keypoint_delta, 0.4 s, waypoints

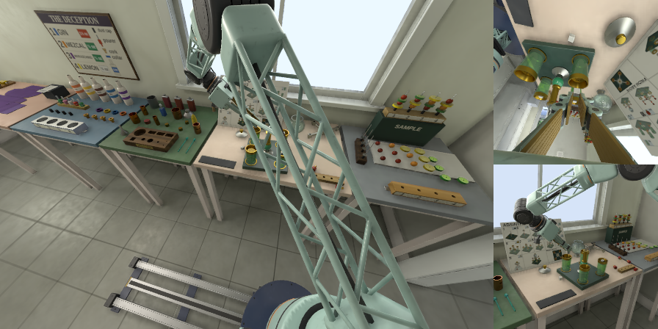R 38 485 730, 74 65 -13, 17 1 99, 15. Base. Camera 660, 0 75 66, 100 0 0

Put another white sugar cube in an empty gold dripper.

R499509500502500508500500499 B500500500
